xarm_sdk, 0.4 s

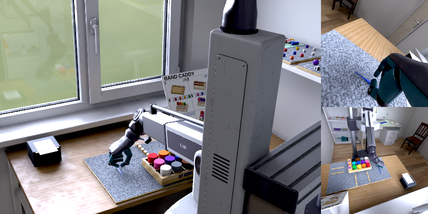R 701 -160 33, 0 0 -100, 36 93 1, 0, tips 18 37 105, 19 58 103, 6 36 86, -8 31 77, -18 32 69. Base. Camera -476 795 1000, 64 -65 -41, -70 -71 3
arm.set_servo_cartesian([700.6, -159.8, 32.9, 179.7, 0.1, 159.0])
arm.set_gripper_position(0)
arm.move_thumb(17.6, 36.9, 104.6)
arm.move_index(19.2, 57.7, 103.3)
arm.move_middle(6.3, 35.8, 85.5)
arm.move_ring(-8.3, 31.1, 77.2)
arm.move_little(-18.0, 31.9, 69.1)
base.move(0.0, 0.0, 0.0)

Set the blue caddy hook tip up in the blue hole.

arm.set_servo_cartesian([700.8, -159.4, 17.9, 179.7, 0.2, 158.7])
arm.set_gripper_position(10)
arm.move_thumb(17.5, 32.8, 104.1)
arm.move_index(18.9, 61.6, 104.3)
arm.move_middle(5.9, 36.2, 86.7)
arm.move_ring(-8.4, 31.2, 76.9)
arm.move_little(-17.8, 32.1, 69.6)
base.move(0.1, 0.1, 0.0)
